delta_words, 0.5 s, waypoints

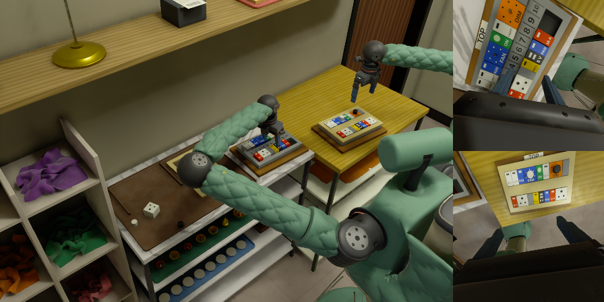R 594 1025 1515, 0 100 0, 81 0 58, 110. L 196 1181 1396, 16 98 11, 75 -4 -66, 59. Base. Camera 2130, 0 67 75, 100 0 0

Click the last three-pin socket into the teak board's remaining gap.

R away 1 tipaway 0 L left 147 near 97 tipnear 6 ccw 31 B500500500
